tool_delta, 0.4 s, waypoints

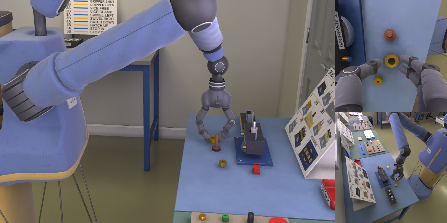R 182 642 1532, 0 100 0, -99 0 10, 43, tips 0 -34 176, 15 32 179, -15 32 178. Base. Camera 680, 0 34 94, 100 -1 0

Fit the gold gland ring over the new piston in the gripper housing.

R499500513500500500499t500500500i500500500m500499500 B500500500
